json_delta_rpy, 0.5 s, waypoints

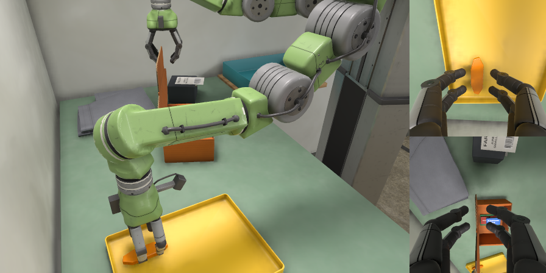R 512 -143 237, 0 0 -100, -100 1 0, 31, tips 18 -24 146, 18 24 147, -18 24 147, -18 -24 147. L 527 421 47, -1 0 -100, -38 93 0, 44, tips 18 30 147, 18 -30 147, -18 -30 147, -18 30 147. Base. Camera 427 812 540, -4 -84 -54, -100 5 0

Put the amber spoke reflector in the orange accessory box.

{"right": {"position": {"x": -0.9, "y": -0.2, "z": 0.5}, "thumb": {"thumb_x": 0.0, "thumb_y": -0.2, "thumb_z": 0.0}, "index": {"index_x": 0.0, "index_y": 0.5, "index_z": -0.3}, "middle": {"middle_x": 0.0, "middle_y": 0.3, "middle_z": -0.3}, "ring": {"ring_x": 0.0, "ring_y": -0.3, "ring_z": -0.3}}, "left": {"position": {"x": 0.7, "y": -0.5, "z": -31.0}, "rotation": {"roll": 0.4, "pitch": -0.5, "yaw": 0.5}, "index": {"index_x": 0.0, "index_y": 0.2, "index_z": 0.1}, "middle": {"middle_x": 0.0, "middle_y": -0.3, "middle_z": 0.1}, "ring": {"ring_x": 0.0, "ring_y": 0.3, "ring_z": 0.1}}}
